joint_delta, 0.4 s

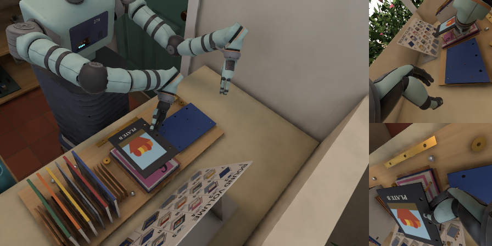R joints 105 23 -97 76 123 -141 22, 558 -134 113, 31 -95 -3, 6 6 -100, 0, tips 13 35 103, 17 44 105, 4 44 105. L joints 75 13 22 66 81 -137 4, 659 177 167, 0 0 -100, -53 85 0, 39, tips 12 -14 104, 18 -65 105, 4 -65 106. Torso joints 181. Base. Camera 910 -555 858, -29 55 -78, 81 58 10

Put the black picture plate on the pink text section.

R482514526512481510464500t507540470i498471479m500483489 Lt500500500i500500500m500500500 B500500500
